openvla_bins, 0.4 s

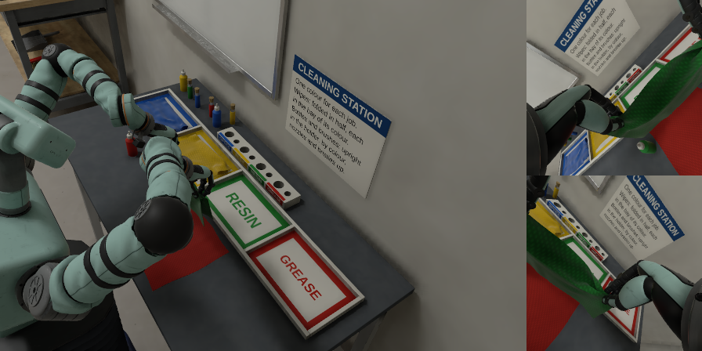R -165 45 1096, -7 72 69, 81 -36 46, 2, tips 13 30 105, 18 44 106, 4 46 105. L -270 -60 1198, -6 73 68, -81 36 -46, 0, tips 11 -34 104, 18 -44 106, 3 -48 105. Base. Camera 1066, 7 -73 -68

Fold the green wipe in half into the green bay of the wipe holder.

129 129 130 128 128 128 0 128 128 128 128 128 128 128 128 128 130 129 130 128 128 128 0 128 128 128 128 128 128 128 128 128 128 128 128
